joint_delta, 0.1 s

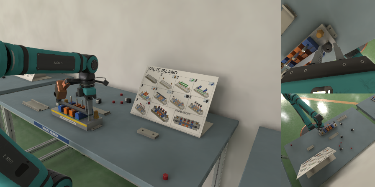R joints 0 -33 133 0 80 -143, 326 -1 91, 0 0 -100, -60 -80 0, 35. Camera -385 -568 469, 88 37 -31, 40 -92 4

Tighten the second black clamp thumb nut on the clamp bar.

R501500499501500261500
